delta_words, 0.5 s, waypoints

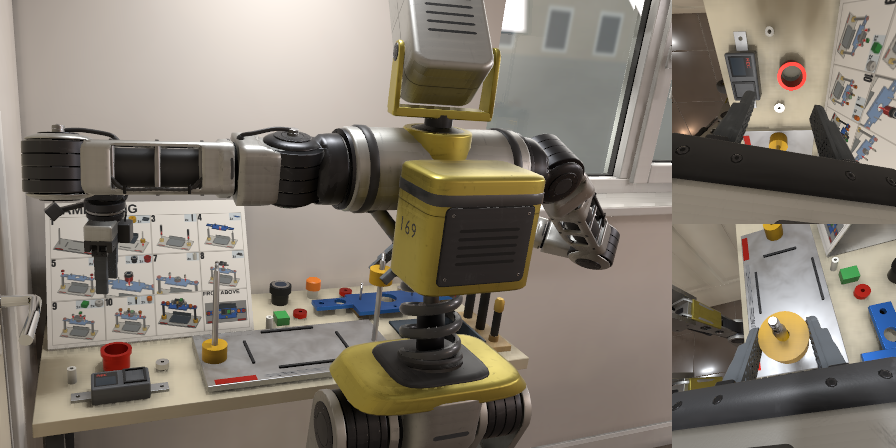R 136 491 1234, -69 67 -26, -35 0 94, 49. L -381 476 1061, 0 100 0, -11 0 99, 62. Base. Camera 668, 2 30 95, 100 -8 0

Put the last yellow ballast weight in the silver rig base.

R right 1 down 98 tipaway 0 close 10 L down 1 tipaway 0 B500500500
